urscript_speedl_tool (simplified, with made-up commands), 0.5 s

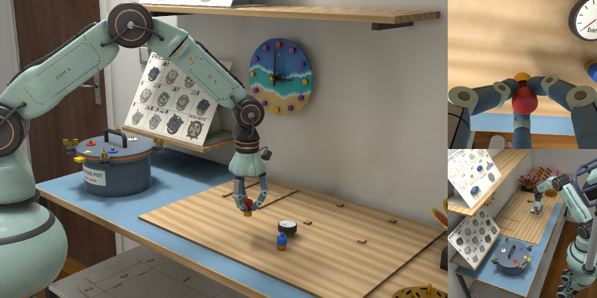R 59 560 1326, 1 100 0, 37 -1 -93, 10, tips 0 -12 146, 13 6 146, -11 6 146. Base. Camera 658, 0 29 96, 100 0 0

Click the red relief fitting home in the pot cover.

speedl(in_tool([-0.111, -0.200, -0.063, -0.02, 0.00, 0.00]), a=5)
rq_move(237)
set_thumb([0.000, 0.007, -0.006])
set_index([-0.010, -0.004, -0.010])
set_middle([0.010, -0.004, -0.010])
set_base([0.000, 0.000, 0.000])
